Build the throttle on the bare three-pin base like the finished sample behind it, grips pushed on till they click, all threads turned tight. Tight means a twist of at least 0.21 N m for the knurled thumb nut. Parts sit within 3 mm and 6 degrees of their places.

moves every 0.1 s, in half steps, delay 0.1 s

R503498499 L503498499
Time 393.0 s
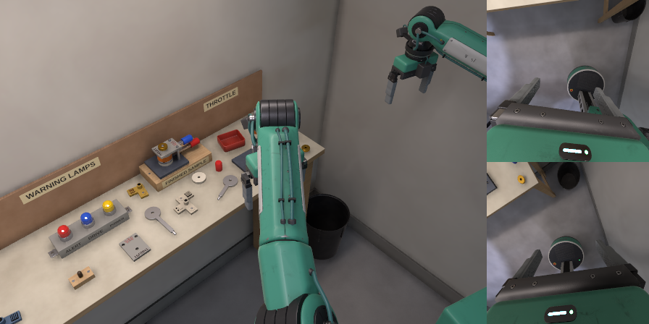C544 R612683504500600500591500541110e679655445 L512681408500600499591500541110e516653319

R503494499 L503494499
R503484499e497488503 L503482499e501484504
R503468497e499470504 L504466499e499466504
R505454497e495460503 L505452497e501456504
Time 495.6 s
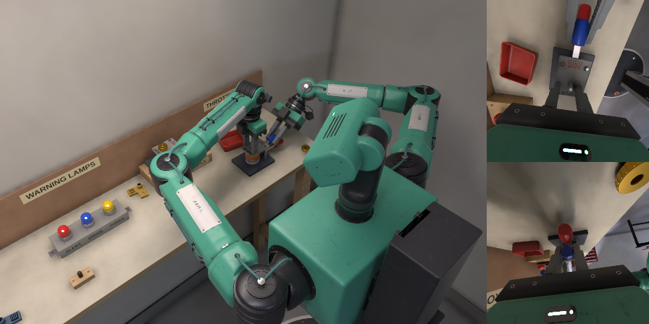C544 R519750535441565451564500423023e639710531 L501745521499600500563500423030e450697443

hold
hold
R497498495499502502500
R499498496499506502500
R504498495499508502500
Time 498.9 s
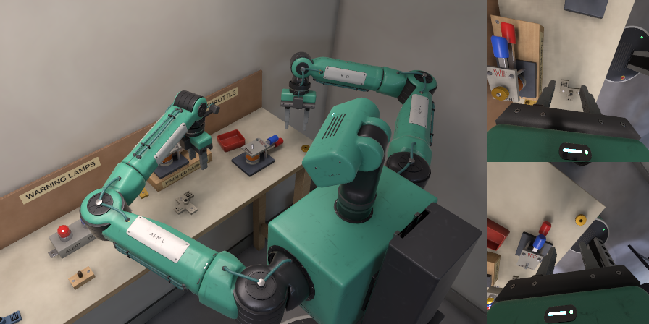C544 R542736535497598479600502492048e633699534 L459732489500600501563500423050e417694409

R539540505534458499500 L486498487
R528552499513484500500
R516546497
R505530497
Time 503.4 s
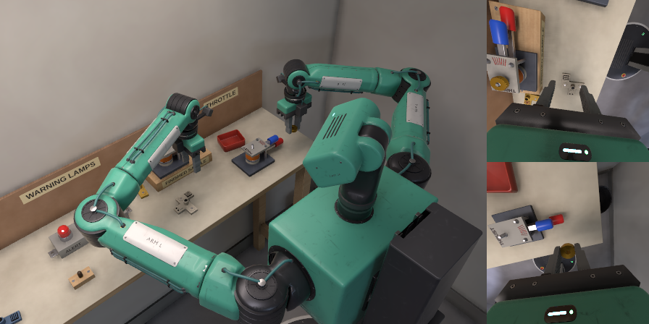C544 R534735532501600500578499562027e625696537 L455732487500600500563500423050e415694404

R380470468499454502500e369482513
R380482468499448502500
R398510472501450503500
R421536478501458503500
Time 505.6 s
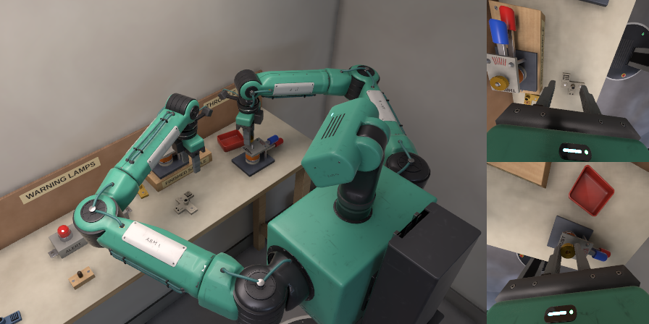C544 R501737522500600501533500594027e590696540 L455732487500600500563500423050e415694404

R508502494
R501502496
R501500498
hold
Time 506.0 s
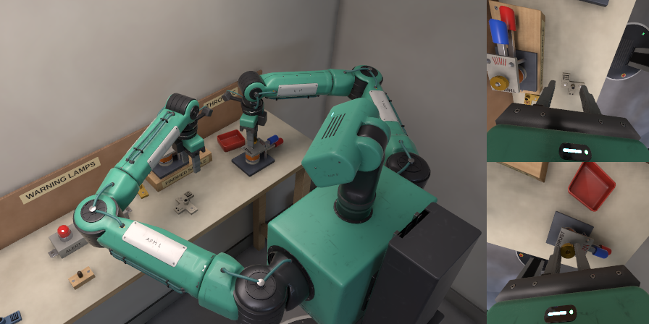C544 R503738521500600500533500594027e593697540 L455732487500600500563500423050e415694404

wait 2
R501500498
R501502498
R501506498
R501508498
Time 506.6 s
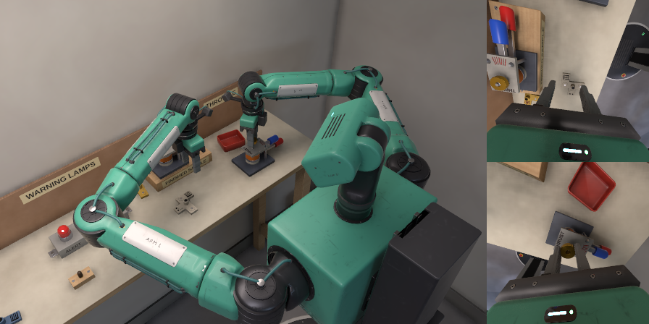C544 R503738521500600500533500594027e593697540 L455732487500600500563500423050e415694404

R501508498
R501508498
R501510498
R501512498
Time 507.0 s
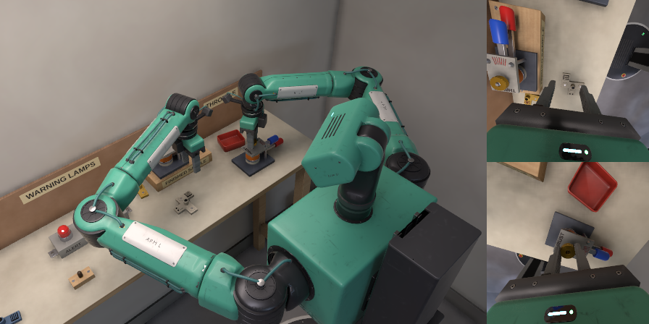C544 R503740521500600501533500594027e593698540 L455732487500600500563500423050e415694404

R501510496
R501506496
R503502497
R501500496
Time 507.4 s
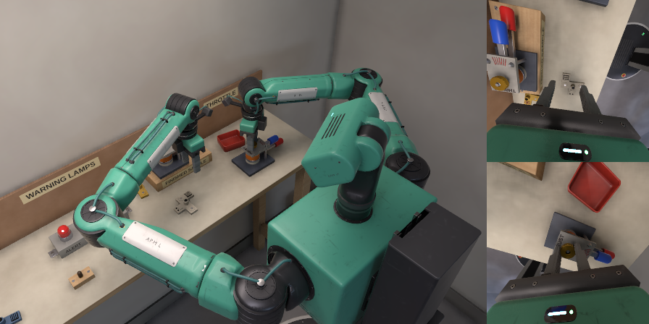C544 R503743522500600500533500594027e593699540 L455732487500600500563500423050e415694404

hold
hold
R501500498500548500500e502498501
R503498499500598500500
R503498499500620500500
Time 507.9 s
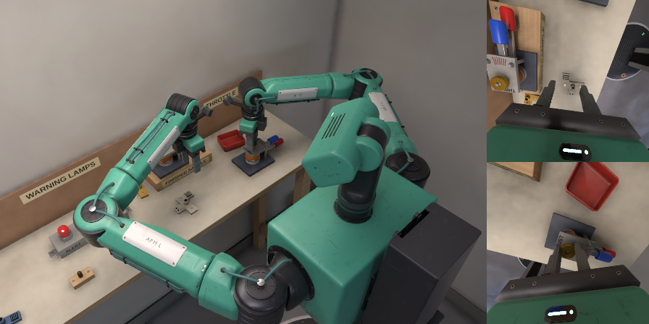C544 R503743522500600501546500589027e593699540 L455732487500600500563500423050e415694404

R503498499499622502500e498496499
R503498499499620502500
R503498499500620500500
R503498499499620502500e496494499
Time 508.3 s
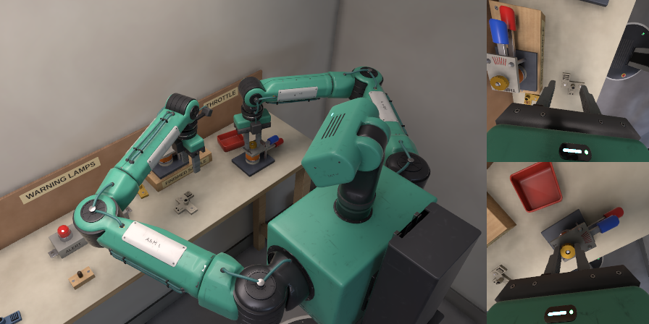C544 R503743522500600500598500520027e593698540 L455732487500600500563500423050e415694404

R503498499499620502500
R503498499500620500500
R503498499500622500500
R503498499500622500500
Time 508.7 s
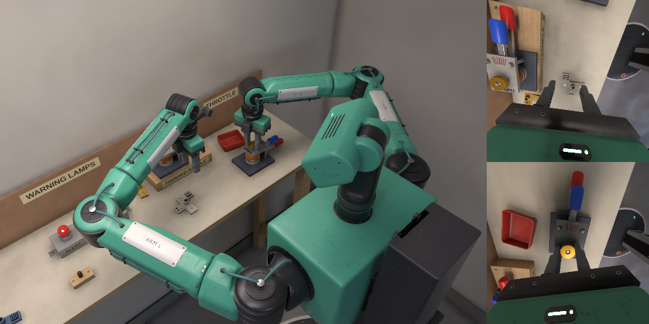C544 R503743522500600500577500436027e594697540 L455732487500600500563500423050e415694404

R503498499500620500500e498492499
R503498499500620500500
R503498499500616500500
R503498499500588500500
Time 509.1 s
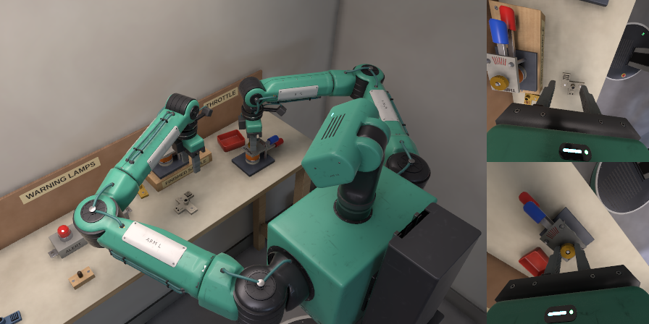C544 R503743521500600500498500400027e594695540 L455732487500600500563500423050e415694404

R503498499500558500500
R503498499500542500500
R503498499500540500500
R503498499500540500500
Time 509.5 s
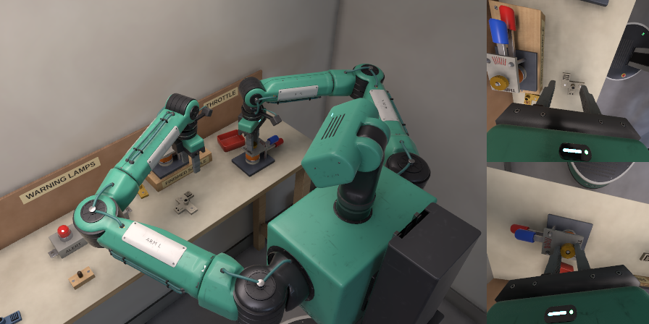C544 R503743521500600500449500414027e594695540 L455732487500600500563500423050e415694404

R503498499500544500500e498492499
R501498498500572500500
R501498498500602500500
R501498498500618500500
